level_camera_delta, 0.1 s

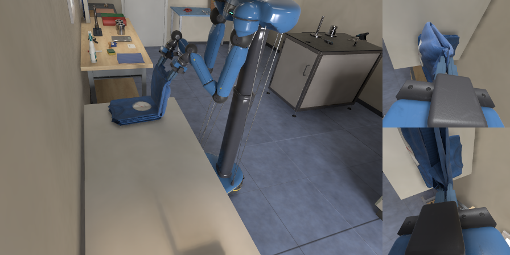R -152 689 1610, -47 85 -22, -78 -52 -34, 8. L -68 689 1414, -53 84 -7, -77 -52 -38, 8. Base. Camera 1061, 6 60 80, 99 -10 0

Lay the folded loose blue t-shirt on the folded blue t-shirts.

R500500498500500500497 L500500498500500500497 B509461504
